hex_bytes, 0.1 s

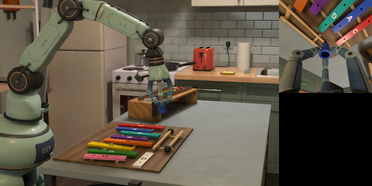R 88 334 1584, 14 99 1, 5 -2 100, 28, tips 0 -24 146, 19 11 146, -18 10 146. Base. Camera 483, 0 19 98, 100 1 0

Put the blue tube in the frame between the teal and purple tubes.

7E99357E37E97FB786E7A800800800800800800800800800800800800
